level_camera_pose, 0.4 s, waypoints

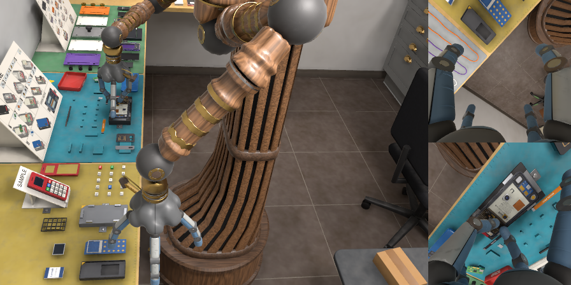R -325 1067 1513, 0 100 -4, -99 0 -10, 7, tips 0 -14 179, 146 0 157, 0 13 178, -146 0 157. L -72 917 677, 0 100 0, -9 0 100, 195, tips 0 110 179, 110 0 179, 0 -110 179, -110 0 179. Base. Camera 1937, 6 64 76, 100 -9 0
R419767628500600496401500490007t500500500i500500500m500500500r500500500 L482729419500600500491500600195t500500500i500500500m500500500r500500500 B500500500

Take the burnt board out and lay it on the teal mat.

R418767628500600497401500490000t500505500m500497501 L482729419500600500490500600195
